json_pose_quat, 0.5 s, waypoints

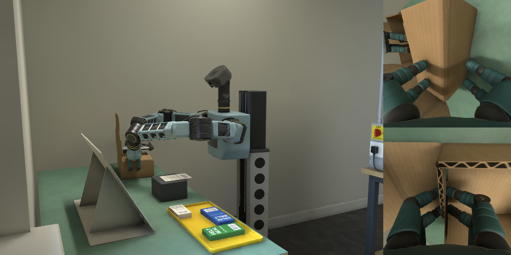R 534 -117 22, 20 2 -98, -9 100 0, 0, tips 18 -10 128, 19 4 125, -19 5 124, -19 -8 125. L 536 104 70, 4 -63 -77, -6 77 -64, 59, tips 19 37 119, 19 -38 119, -19 -37 119, -19 37 120. Base. Camera 590 1737 456, -20 -97 -13, -98 21 -1
{"right": {"position": [0.534, -0.117, 0.022], "rotation": [0.100, -0.045, 0.994, 0.004], "gripper": 0.000, "thumb": [0.018, -0.010, 0.128], "index": [0.019, 0.004, 0.125], "middle": [-0.019, 0.005, 0.124], "ring": [-0.019, -0.008, 0.125]}, "left": {"position": [0.536, 0.104, 0.070], "rotation": [0.011, -0.035, 0.941, -0.338], "gripper": 0.059, "thumb": [0.019, 0.037, 0.119], "index": [0.019, -0.038, 0.119], "middle": [-0.019, -0.037, 0.119], "ring": [-0.019, 0.037, 0.120]}, "base": [0.000, 0.000, 0.000]}

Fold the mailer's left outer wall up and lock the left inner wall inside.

{"right": {"position": [0.535, -0.116, 0.017], "rotation": [0.097, -0.045, 0.994, 0.005], "thumb": [0.018, -0.003, 0.125], "index": [0.019, -0.005, 0.120], "middle": [-0.019, -0.009, 0.115], "ring": [-0.019, 0.007, 0.117]}, "left": {"position": [0.538, 0.096, 0.068], "rotation": [0.010, -0.036, 0.944, -0.327], "gripper": 0.058, "middle": [-0.019, -0.037, 0.120], "ring": [-0.019, 0.037, 0.119]}}
